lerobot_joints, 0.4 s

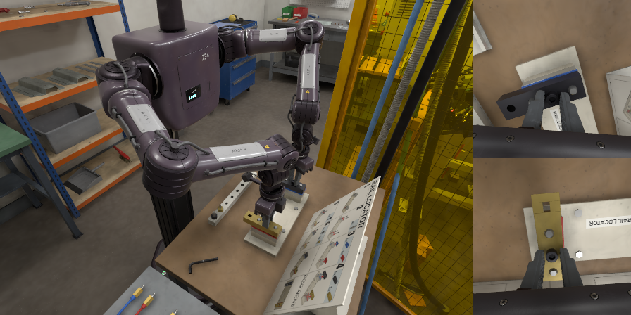R joints 78 27 -100 93 -75 -11 155, 449 -85 101, 0 0 -100, -2 100 0, 21. L joints 100 29 -129 103 -54 1 -131, 443 140 104, 0 -1 -100, 92 -39 0, 21. Torso joints 868. Base. Camera 657 -591 772, -43 67 -61, 84 54 0
{"right_j1.pos": 78.2, "right_j2.pos": 26.7, "right_j3.pos": -99.6, "right_j4.pos": 93.4, "right_j5.pos": -75.4, "right_j6.pos": -11.4, "right_j7.pos": 155.2, "right_grip.pos": 19, "left_j1.pos": 99.9, "left_j2.pos": 28.6, "left_j3.pos": -128.9, "left_j4.pos": 102.7, "left_j5.pos": -54.5, "left_j6.pos": 1.5, "left_j7.pos": -131.4, "left_grip.pos": 19, "t1.pos": 868.0, "forward.pos": 0.0, "left.pos": 0.0, "turn_left.pos": 0.0}

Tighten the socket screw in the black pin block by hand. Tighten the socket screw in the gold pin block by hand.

{"right_j1.pos": 79.5, "right_j2.pos": 26.8, "right_j3.pos": -101.4, "right_j4.pos": 93.9, "right_j5.pos": -73.9, "right_j6.pos": -10.5, "right_j7.pos": 138.1, "right_grip.pos": 19, "left_j1.pos": 97.6, "left_j2.pos": 30.0, "left_j3.pos": -125.8, "left_j4.pos": 102.4, "left_j5.pos": -57.1, "left_j6.pos": -0.3, "left_j7.pos": -115.0, "left_grip.pos": 19, "t1.pos": 867.9, "forward.pos": -0.1, "left.pos": 0.0, "turn_left.pos": 0.0}
